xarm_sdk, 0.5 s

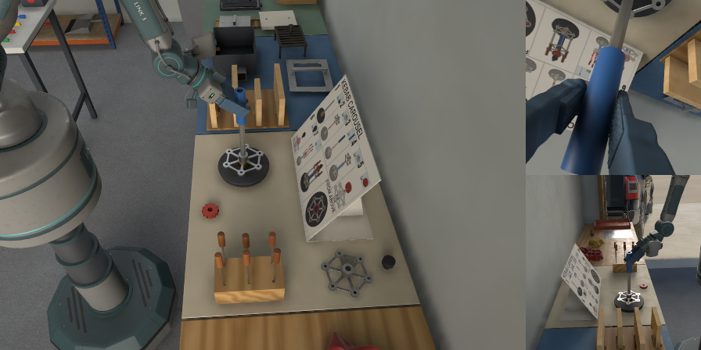R 609 -92 259, 70 -13 -70, 18 98 0, 29. Base. Camera 291 -896 944, 28 59 -75, 90 -43 1
arm.set_servo_cartesian([609.0, -92.4, 258.9, -179.7, 45.8, 169.8])
arm.set_gripper_position(275)
base.move(0.0, 0.0, 0.0)

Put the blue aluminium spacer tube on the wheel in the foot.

arm.set_servo_cartesian([608.3, -93.5, 201.9, -179.7, 45.8, 169.8])
arm.set_gripper_position(3)
base.move(-0.1, 0.0, 0.0)
